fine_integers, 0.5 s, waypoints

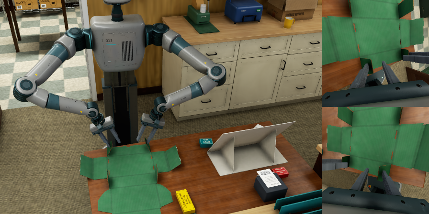R 425 -86 76, 1 39 -92, -2 -92 -39, 51. L 430 83 77, -2 -38 -92, -3 -92 38, 51. Base. Camera 1879 -125 1339, -80 17 -58, 19 98 2
42488,-8593,7641,-27455,359,-65,5102,42971,8323,7690,27472,-421,-171,5080,0,0,0

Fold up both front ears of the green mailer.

42682,-6265,3162,-27616,339,-114,5189,43005,5927,3127,27600,-388,-175,5175,54,-3,-1
